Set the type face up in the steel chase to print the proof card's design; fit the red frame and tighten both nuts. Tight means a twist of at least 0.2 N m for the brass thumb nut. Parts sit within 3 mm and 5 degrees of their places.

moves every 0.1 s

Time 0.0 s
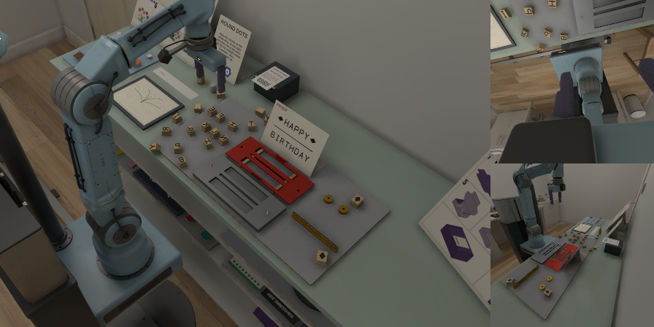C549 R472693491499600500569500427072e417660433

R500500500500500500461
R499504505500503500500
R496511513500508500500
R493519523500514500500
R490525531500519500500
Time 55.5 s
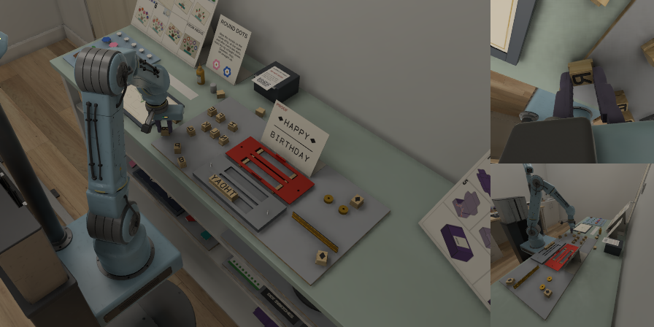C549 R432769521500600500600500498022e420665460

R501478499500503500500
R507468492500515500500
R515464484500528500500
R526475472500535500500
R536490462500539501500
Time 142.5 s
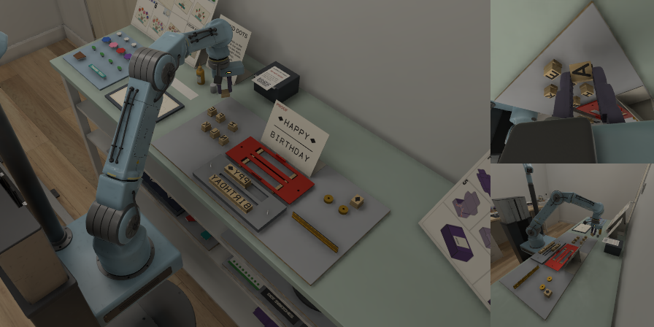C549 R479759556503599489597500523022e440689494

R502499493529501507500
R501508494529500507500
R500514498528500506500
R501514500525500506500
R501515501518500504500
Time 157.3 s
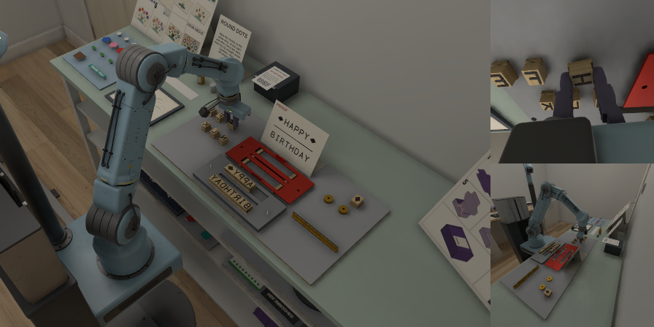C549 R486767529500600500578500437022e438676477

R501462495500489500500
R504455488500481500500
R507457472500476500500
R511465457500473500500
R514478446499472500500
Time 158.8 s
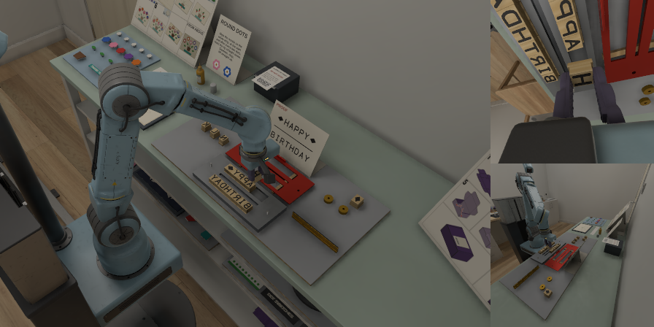C549 R505756457500600500576500565022e437663440

R502522493500491500500
R500513500
hold
hold
R500500500
R500501499
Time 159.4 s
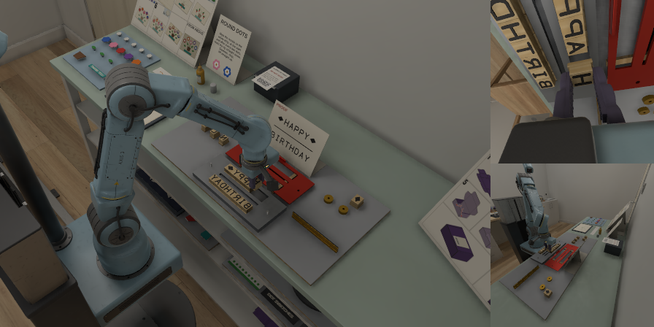C549 R506761457500600500573500569022e440664441

R501505498498500502500
R502509497496500504500
R502511498496500505500
R501510499497500503500
R500508500498499501500
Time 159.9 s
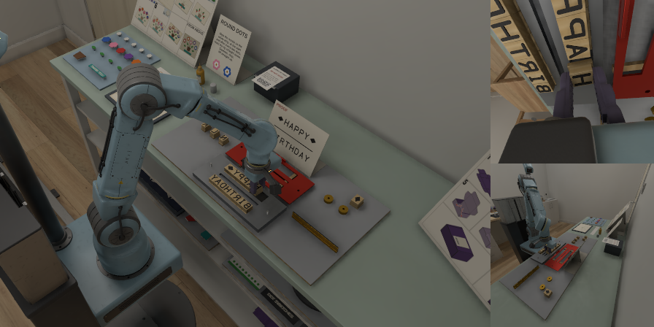C549 R506765456494600495572508569022e445666443

R500506501
R500504502
R499503503501501499500
R498503503503501497500
R497504502504500495500
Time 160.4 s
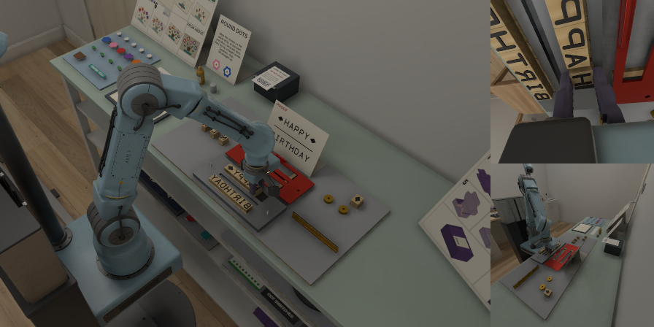C549 R506768457497600497573504568022e445666444

R498504501504500496500
R498503501504500497500
R499502500
hold
R500501500
hold
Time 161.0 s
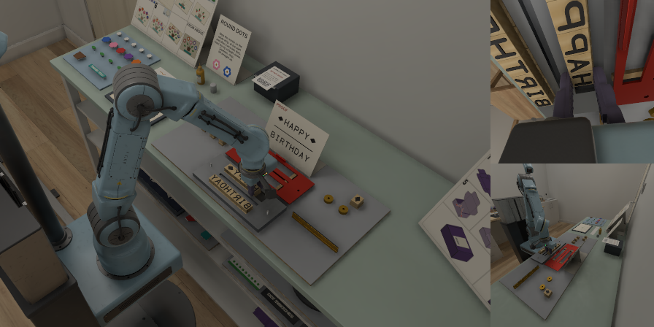C549 R505769457501600502573498569022e443665442

R500501500499500500510
R500501500499500500508
hold
hold
hold
R499498499
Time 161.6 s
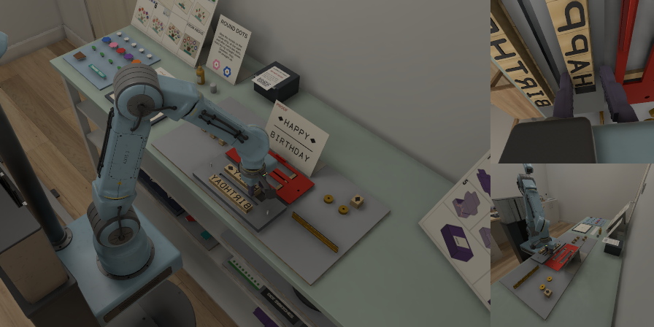C549 R505769457501600501573499569031e443665442

R499494499
R499485499501502500500
R503478500501506500500
R517474499500516500500
R533477499499525500503
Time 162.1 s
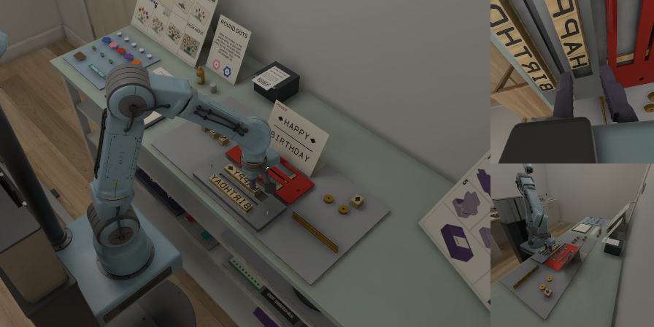C549 R508760457501600501580498560031e440664441

R546488498500530501500e528512517
R554497498500533500500
R558502498500534500500
R558502497500534500500
R558503497500534500500
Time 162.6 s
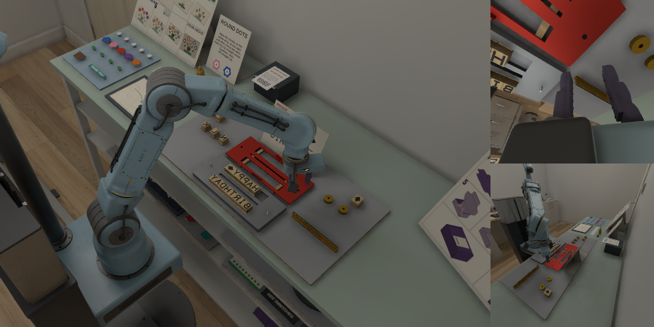C549 R536757456500600500600500503034e461674451

R559503498500534500500
R557502498500533500500
R555503497500532499500
R550504498500529499500
R544505498501526500500
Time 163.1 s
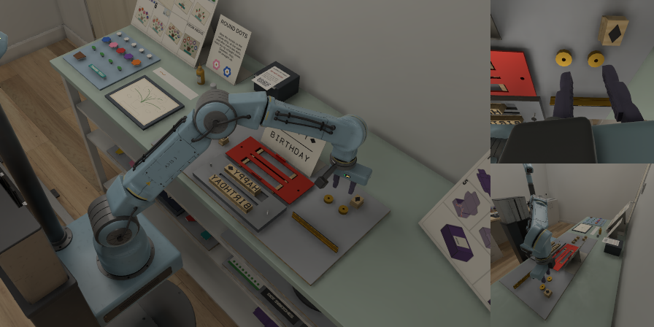C549 R566758454500600500584500445034e485695456

R532509499501519500500
R518511499500511499500
R508508500500505499500
hold
R500500500500500500500
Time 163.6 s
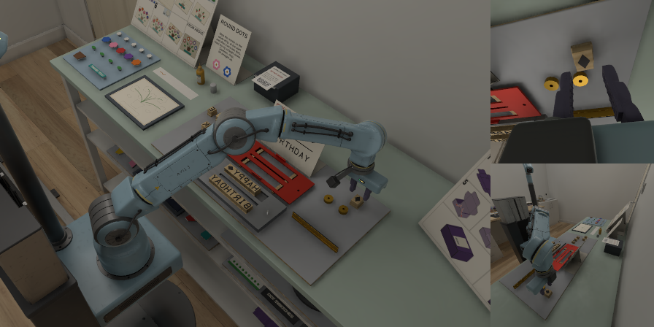C549 R576762454500600500571500429034e494706455

hold
hold
R500508500
R501516500500499500500
R501518500
R500515500
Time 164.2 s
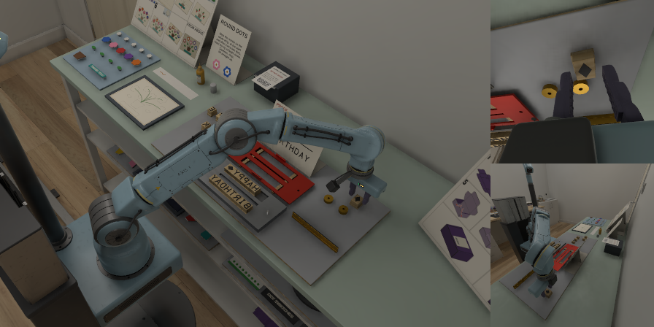C549 R576768454500600500571500430034e495707455

R501510499
R501506499500500500482
R501503499
Re501502503
hold
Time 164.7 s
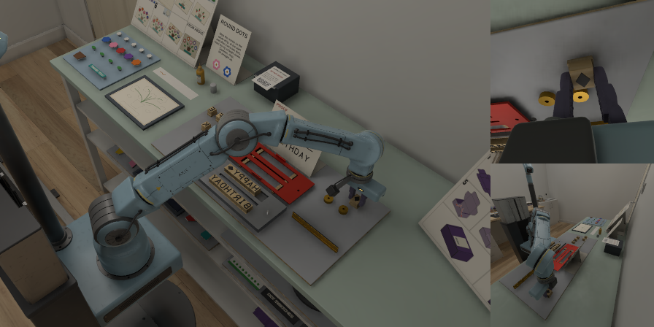C549 R576771454500600500571500430023e495708456

hold
hold
R500498500
R500489500500500500490
R498477499500497500500
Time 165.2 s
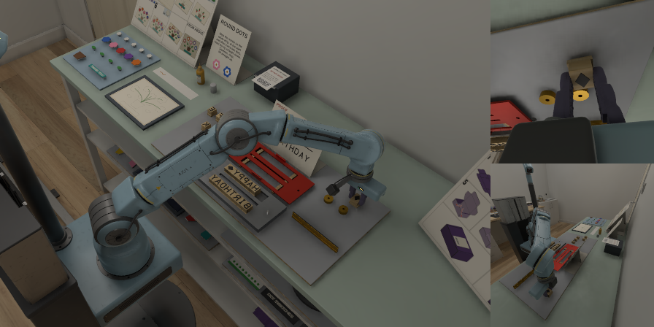C549 R576769454500600500571500430023e495708456

R491467499500487500500
R482464499500477501500
R469474499500472501500
R459489499500472500500
R452498499500471500500
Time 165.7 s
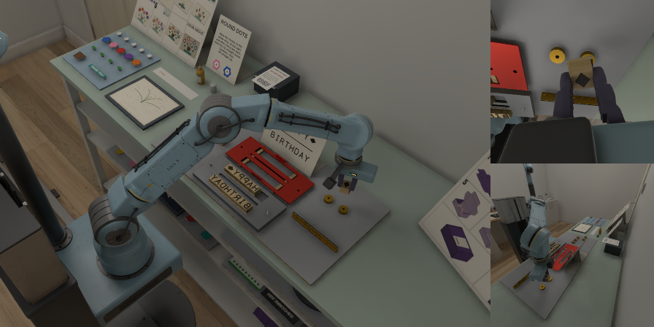C549 R564755453500600501593500464022e483692453

R447500498500468500500
R444501498500466500500e454463491
R443501498499466500500
R442502498499466501500
R442501497500466501500
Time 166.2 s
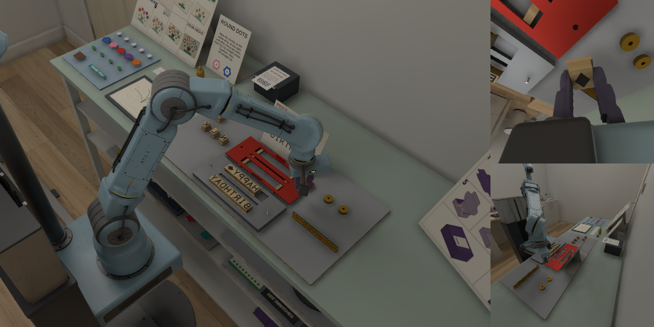C549 R533756452500600500597500526022e458672447

R445502498500467501500
R452504499500471501500
R464507499500478500500
R479511499500487500500
R490511499500493501500
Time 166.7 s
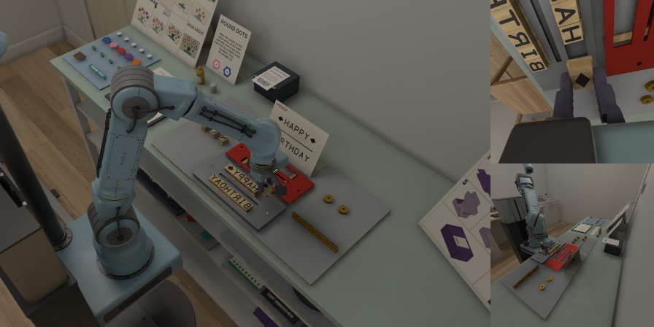C549 R511759451500600500574500567022e442665440

R497505500
R499501500500500500500
hold
hold
R501505499499500501500
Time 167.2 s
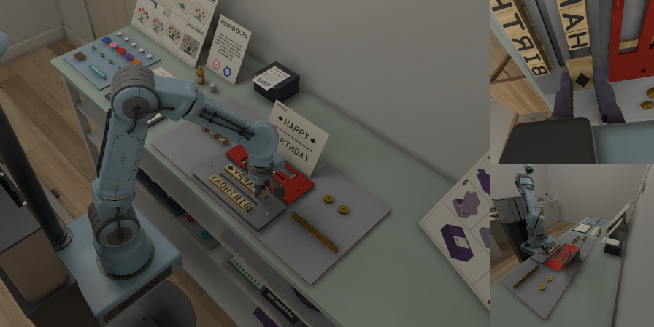C549 R510760451500600500573500569022e442665440

R502510499497500502500
R502512500497500503500
R500510501498500502500
R498506502499500501500
R497503503499500501500
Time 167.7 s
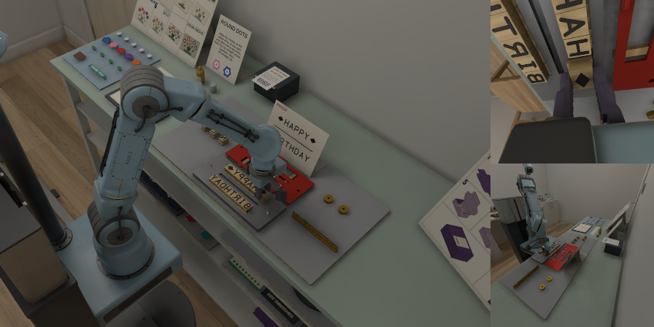C549 R510765452496600496572505569022e447666442

R497501504499500502500
R498500503498500502500
R499501502
R500504501
R501504501
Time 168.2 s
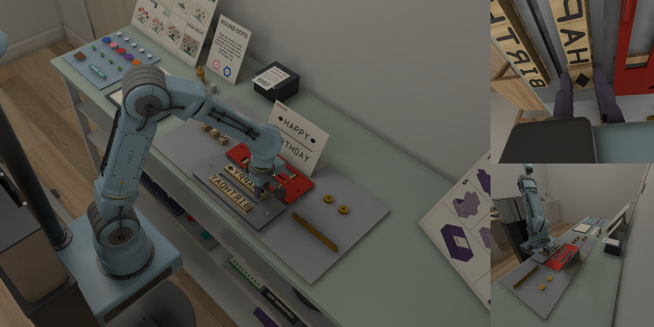C549 R509766453494600494572508569022e447667444

R501502501501500499500
R500502500503500497500
R500504499505501495500
R500504499505501495500
R500504499503500497500
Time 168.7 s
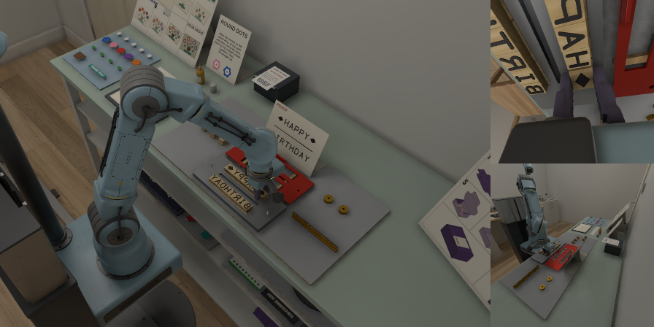C549 R509768453500600500573500568022e446666442

hold
R500501500501500499500
hold
hold
R500501500499500500510
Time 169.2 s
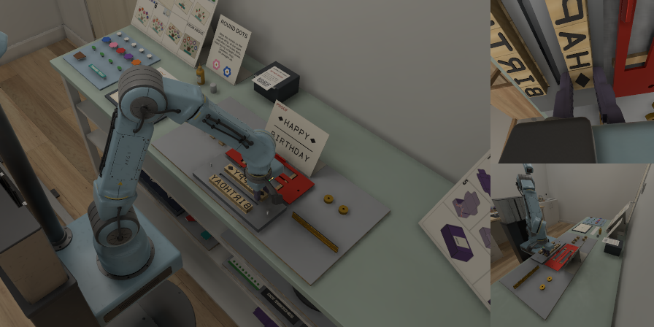C549 R509769453501600502573498568022e446666441

R500501500499500500508
hold
hold
R500500500
R499498499
R498494499
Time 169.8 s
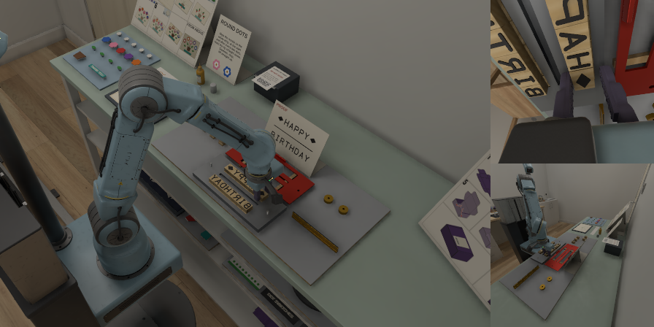C549 R509768453501600501573498568031e446666442

R499485499
R503478497
R513475489
R526478480500500501500
R537489473
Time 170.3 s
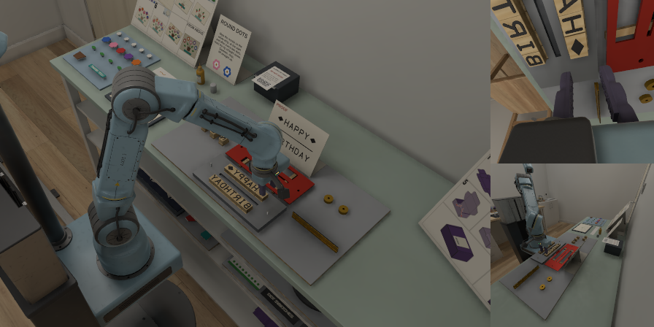C549 R514758448501600501573499569031e444665439

R544499468
R546504465499500500500
R544504465499500500500
R541505469e536519497
R535506474
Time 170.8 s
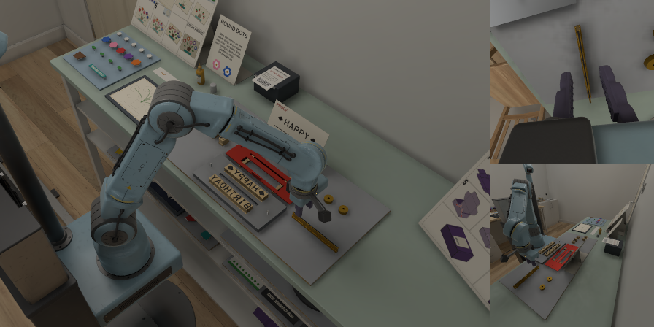C549 R538759430500600501573500569031e464674437

R524509483499500500500
R512511490
R505508496
R501503499
hold
